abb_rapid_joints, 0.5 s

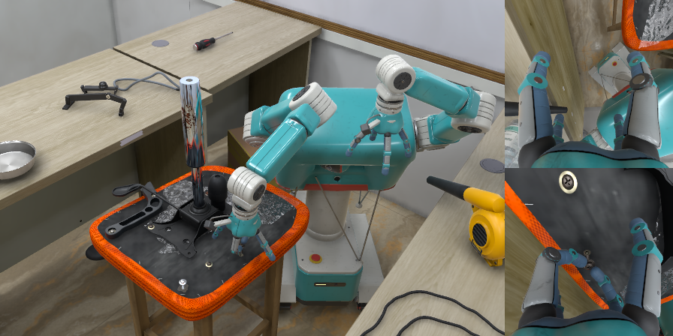R joints 166 7 144 95 -138 -71 165, 544 -324 665, -9 -4 -100, -91 42 6, 12, tips 0 -13 111, 75 0 122, 0 13 112, -85 0 118. L joints 155 35 -70 66 -55 115 -13, 448 10 894, 0 0 -100, 0 -100 0, 126, tips 0 73 123, 73 0 123, 0 -73 123, -73 0 123. Torso joints 23. Camera 1491 -333 1604, -81 3 -59, 1 100 3
T_ROB_R: MoveAbsJ [165.8,7.2,144.5,95.5,-138.2,-71.2,165.3], vmax, fine, tool0;
T_ROB_R: g_MoveTo 12.1;
T_ROB_R: Set_thumb [0.0,-13.0,111.4];
T_ROB_R: Set_index [74.9,0.0,121.9];
T_ROB_R: Set_middle [0.0,12.5,112.1];
T_ROB_R: Set_ring [-84.8,0.0,117.7];
T_ROB_L: MoveAbsJ [155.4,34.6,-70.4,66.3,-54.7,115.4,-12.5], vmax, fine, tool0;
T_ROB_L: g_MoveTo 126.1;
T_ROB_L: Set_thumb [0.0,72.7,123.1];
T_ROB_L: Set_index [72.8,0.0,123.1];
T_ROB_L: Set_middle [0.0,-72.8,123.1];
T_ROB_L: Set_ring [-72.8,0.0,123.1];
Set_torso [23.4];

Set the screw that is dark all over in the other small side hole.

T_ROB_R: MoveAbsJ [165.2,7.1,144.5,95.5,-137.9,-71.1,165.1], vmax, fine, tool0;
T_ROB_R: g_MoveTo 0.0;
T_ROB_R: Set_thumb [0.0,-6.3,106.5];
T_ROB_R: Set_index [75.0,0.0,121.8];
T_ROB_R: Set_middle [0.0,1.9,104.9];
T_ROB_R: Set_ring [-85.0,0.0,117.8];
